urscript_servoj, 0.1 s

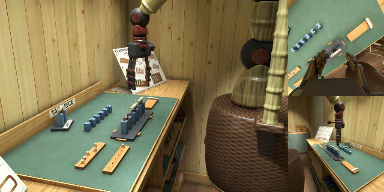R joints -6 -1 32 104 1 44 33, 498 52 169, 0 1 -100, -46 -89 -1, 72. Torso joints 267. Camera 16 1031 444, 41 -87 -29, -90 -43 0
servoj([-0.1031, -0.0254, 0.5626, 1.8229, 0.0113, 0.7732, 0.5691])
rq_move(116)
set_torso([0.267])

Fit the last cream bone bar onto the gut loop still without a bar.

servoj([-0.0103, -0.0080, 0.5724, 1.8163, -0.0021, 0.7529, 0.6602])
